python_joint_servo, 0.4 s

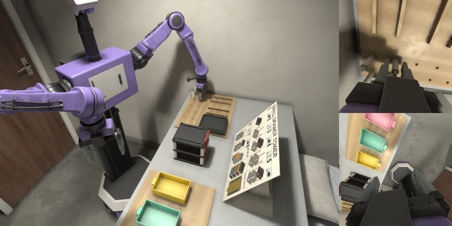R joints 145 52 47 104 87 106 -139, 474 -267 328, 0 0 -100, -58 -82 0, 94. L joints 154 45 -40 109 -22 -28 -4, 308 554 42, 0 0 -100, 32 -95 0, 36. Torso joints 768. Base. Camera 941 -434 821, -55 57 -62, 75 65 -7
right.servo_j([2.537, 0.903, 0.825, 1.818, 1.526, 1.854, -2.429])
right.gripper.move(0.094)
left.servo_j([2.680, 0.779, -0.699, 1.908, -0.380, -0.483, -0.064])
left.gripper.move(0.036)
torso.move(0.768)
base.move(0.000, 0.000, 0.000)

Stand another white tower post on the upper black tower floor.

right.servo_j([2.536, 0.900, 0.825, 1.816, 1.527, 1.854, -2.429])
left.servo_j([2.674, 0.783, -0.695, 1.902, -0.380, -0.484, -0.064])
left.gripper.move(0.000)
